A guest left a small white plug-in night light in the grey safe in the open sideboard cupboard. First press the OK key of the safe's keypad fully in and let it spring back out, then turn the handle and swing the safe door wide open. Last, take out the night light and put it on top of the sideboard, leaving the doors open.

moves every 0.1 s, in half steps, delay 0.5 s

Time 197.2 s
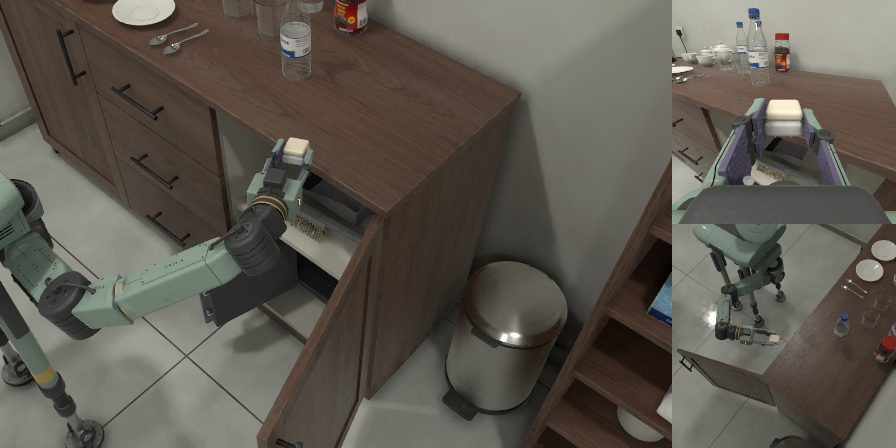C549 R484720488525508596597500475040e388756428

R519534557502508500500
R514534530
R504528509
R500522500
R500518500
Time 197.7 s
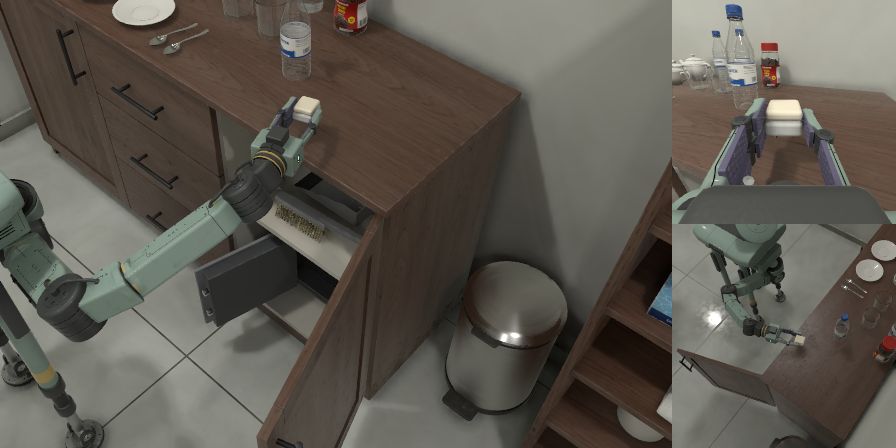C549 R488722519539500592592500461040e388757427

R500512500
hold
hold
R500502500498500500500
hold
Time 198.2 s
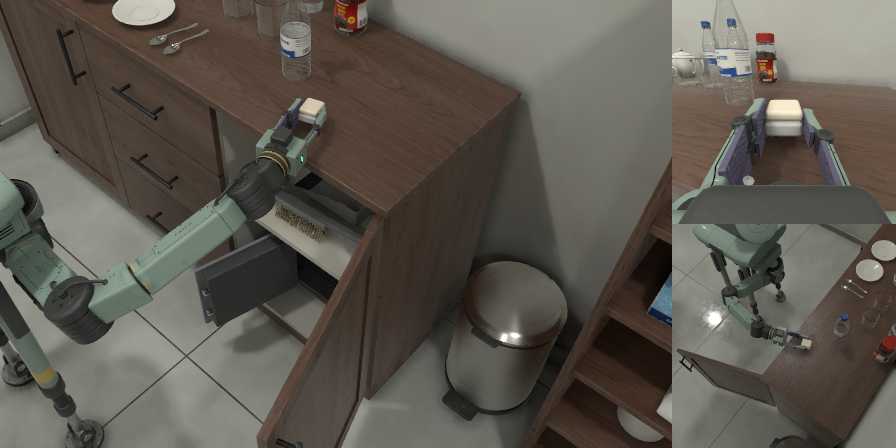C549 R490729524542500591591500458040e390760428

hold
R500502500500500500535
hold
hold
R500498500
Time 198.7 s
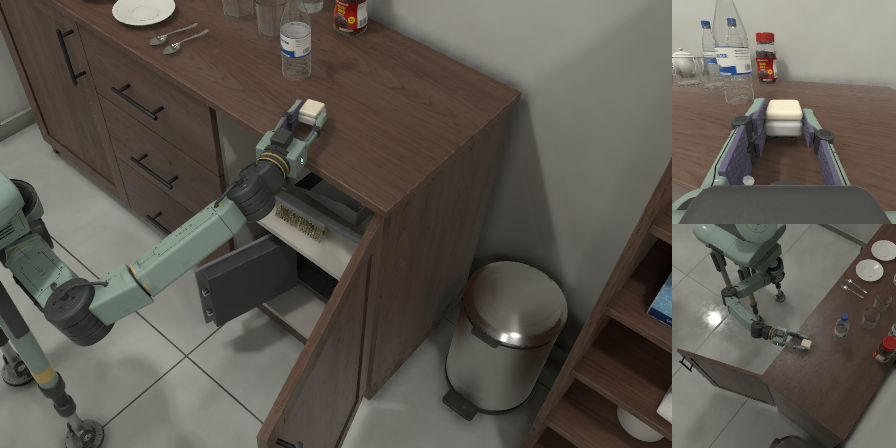C549 R490730524542499591591500458040e390761427

hold
hold
hold
hold
R499500496
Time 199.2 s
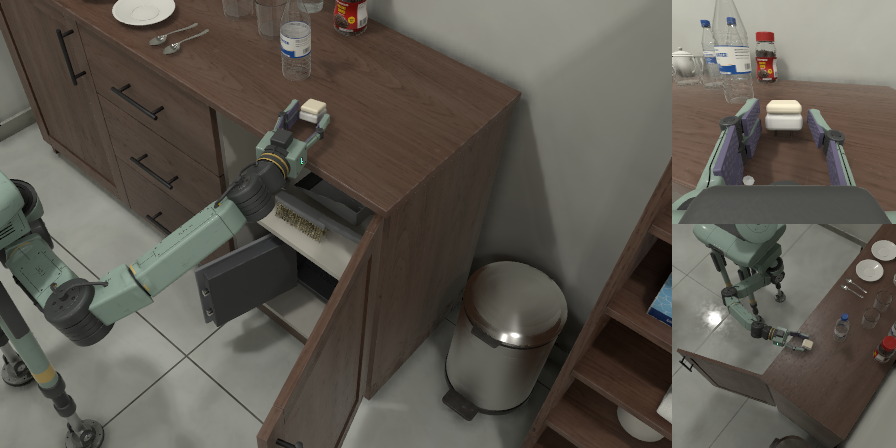C549 R490730524542499591591500458061e390761427

R491496480
R479492458
R471488435498500500500
R467482420496500501500
R467476413495500503500
R472474414495498503500
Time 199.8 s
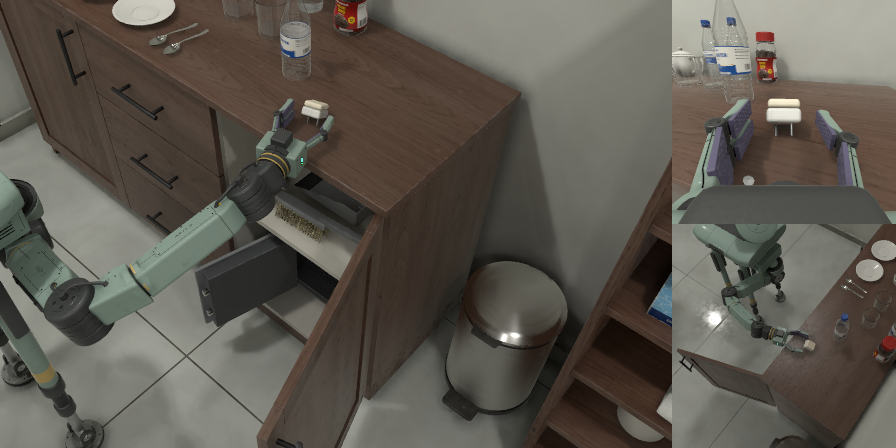C549 R490730524542500591591500458076e390760427

R478476429495498503500
R485484448
R492490475498500500500
hold
R498500500
